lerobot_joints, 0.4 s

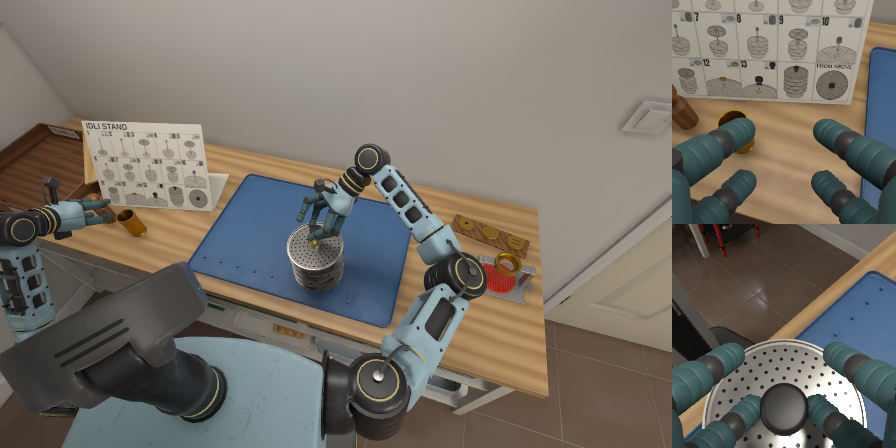R joints 75 41 -59 86 125 -96 21, 447 -90 254, -38 65 -66, 86 51 0, 46, tips 19 -31 131, 19 31 131, -19 20 130, -19 -20 130. L joints 8 47 37 120 57 -93 91, 480 470 272, 76 0 -64, 0 -100 0, 34, tips 19 25 131, 19 -25 131, -19 -26 131, -19 26 131. Torso joints 680. Base. Camera -13 -201 892, 60 6 -80, 6 -100 -4
{"right_j1.pos": 75.1, "right_j2.pos": 41.0, "right_j3.pos": -59.2, "right_j4.pos": 86.2, "right_j5.pos": 124.7, "right_j6.pos": -96.2, "right_j7.pos": 20.6, "right_grip.pos": 41, "right_thumb_x.pos": 18.6, "right_thumb_y.pos": -30.9, "right_thumb_z.pos": 130.9, "right_index_x.pos": 18.6, "right_index_y.pos": 31.1, "right_index_z.pos": 130.8, "right_middle_x.pos": -18.6, "right_middle_y.pos": 20.4, "right_middle_z.pos": 130.3, "right_ring_x.pos": -18.6, "right_ring_y.pos": -20.3, "right_ring_z.pos": 130.3, "left_j1.pos": 7.5, "left_j2.pos": 47.4, "left_j3.pos": 36.6, "left_j4.pos": 119.8, "left_j5.pos": 57.1, "left_j6.pos": -93.4, "left_j7.pos": 90.6, "left_grip.pos": 30, "left_thumb_x.pos": 18.6, "left_thumb_y.pos": 25.0, "left_thumb_z.pos": 131.0, "left_index_x.pos": 18.6, "left_index_y.pos": -25.0, "left_index_z.pos": 131.4, "left_middle_x.pos": -18.6, "left_middle_y.pos": -25.7, "left_middle_z.pos": 131.0, "left_ring_x.pos": -18.6, "left_ring_y.pos": 25.9, "left_ring_z.pos": 130.8, "t1.pos": 679.9, "forward.pos": 0.0, "left.pos": 0.0, "turn_left.pos": 0.0}

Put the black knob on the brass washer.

{"right_j1.pos": 73.1, "right_j2.pos": 41.2, "right_j3.pos": -59.6, "right_j4.pos": 87.9, "right_j5.pos": 123.7, "right_j6.pos": -94.1, "right_j7.pos": 20.3, "right_grip.pos": 41, "right_thumb_x.pos": 18.6, "right_thumb_y.pos": -31.0, "right_thumb_z.pos": 131.0, "right_index_x.pos": 18.6, "right_index_y.pos": 31.4, "right_index_z.pos": 130.9, "right_middle_x.pos": -18.6, "right_middle_y.pos": 4.1, "right_middle_z.pos": 124.4, "right_ring_x.pos": -18.6, "right_ring_y.pos": -3.7, "right_ring_z.pos": 123.6, "left_j1.pos": 7.5, "left_j2.pos": 47.5, "left_j3.pos": 36.6, "left_j4.pos": 119.8, "left_j5.pos": 57.1, "left_j6.pos": -93.4, "left_j7.pos": 90.6, "left_grip.pos": 31, "left_thumb_x.pos": 18.6, "left_thumb_y.pos": 25.5, "left_thumb_z.pos": 131.0, "left_index_x.pos": 18.6, "left_index_y.pos": -25.0, "left_index_z.pos": 131.3, "left_middle_x.pos": -18.6, "left_middle_y.pos": -26.1, "left_middle_z.pos": 131.3, "left_ring_x.pos": -18.6, "left_ring_y.pos": 26.5, "left_ring_z.pos": 130.8, "t1.pos": 679.9, "forward.pos": 0.0, "left.pos": -0.2, "turn_left.pos": 0.0}
